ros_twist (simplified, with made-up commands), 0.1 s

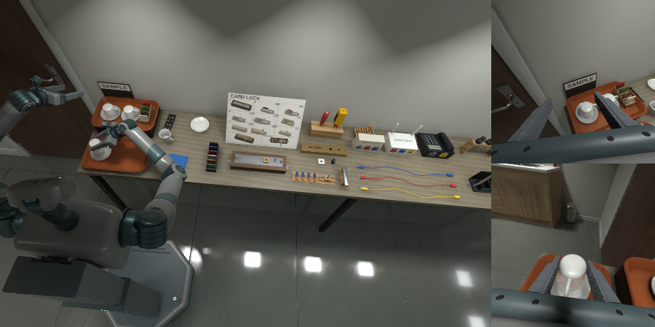R 591 256 100, -11 82 -56, 99 10 -4, 57. L 734 315 341, 80 -20 -57, -25 -97 0, 94. Base. Camera -195 -528 1427, 49 -2 -87, 7 -100 6

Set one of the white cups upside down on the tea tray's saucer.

right_twist: {linear: {x: -0.001, y: 0.006, z: -0.003}, angular: {x: 0.00, y: 0.00, z: 0.00}}
right_gripper: {position: 0.047}
left_twist: {linear: {x: 0.000, y: 0.000, z: 0.000}, angular: {x: 0.00, y: 0.00, z: 0.00}}
left_gripper: {position: 0.094}
cmd_vel: {linear: {x: 0.000, y: 0.000}, angular: {z: 0.00}}
